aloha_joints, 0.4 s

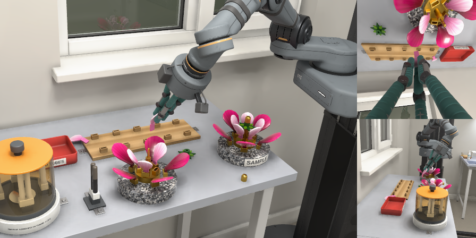R joints 17 -55 50 68 -57 83 58, 651 109 172, 26 -45 -85, 54 80 -26, 10. Torso joints 822. Base. Camera 950 1155 746, -28 -84 -47, -96 28 7
[0.294, -0.963, 0.881, 1.188, -0.995, 1.452, 1.019, 0.08, 0.822, 0.000, 0.000, 0.000]

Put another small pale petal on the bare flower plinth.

[0.213, -0.990, 0.918, 1.144, -0.964, 1.334, 0.950, 0.00, 0.822, 0.000, 0.000, 0.000]
